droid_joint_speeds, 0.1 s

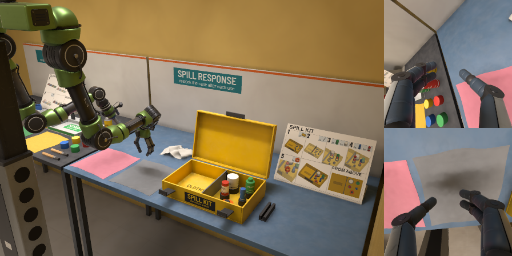R joints 4 9 88 39 -97 92, 521 -181 936, 0 -2 -100, -1 -100 2, 43, tips 0 -31 146, 12 30 147, -12 30 147. L joints -20 6 103 7 -85 63, 612 90 1045, 73 25 -63, -32 -69 -65, 43, tips 0 30 146, 12 -30 147, -12 -30 147. Torso joints 782. Base. Camera -718 -1299 1736, 78 51 -38, 54 -84 -1

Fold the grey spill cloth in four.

[0.05, 0.07, -0.10, 0.00, -0.03, -0.10, 0.66, 0.000, 0.000, 0.000, 0.000, 0.000, 0.000, 0.000, 0.000, 0.000, -0.29, 0.04, -0.20, 0.13, 0.21, 0.85, 0.66, 0.000, 0.000, 0.000, 0.000, 0.000, 0.000, 0.000, 0.000, 0.000, 0.000, 0.000, 0.000, 0.00]
